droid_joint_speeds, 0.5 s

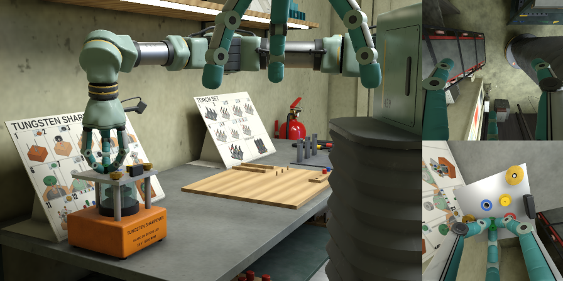R joints 92 15 -93 53 -134 114 79, 654 -170 181, 4 -17 -98, -19 97 -18, 9, tips 0 -12 147, 11 6 146, -11 7 147. L joints -10 125 28 117 -86 105 -86, 346 359 386, 0 0 -100, 0 -100 0, 142, tips 0 82 147, 71 -41 147, -71 -41 147. Torso joints 443. Base. Camera 411 849 397, 2 -99 -16, -100 -2 0

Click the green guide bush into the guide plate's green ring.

[-0.04, 0.06, 0.12, -0.09, 0.14, -0.05, -0.12, 1.00, 0.000, 0.000, 0.000, 0.000, 0.000, 0.000, 0.000, 0.000, 0.000, 0.00, 0.00, 0.00, 0.00, 0.00, 0.00, 0.00, 0.00, 0.000, 0.000, 0.000, 0.000, 0.000, 0.000, 0.000, 0.000, 0.000, 0.000, 0.000, 0.000, 0.000]
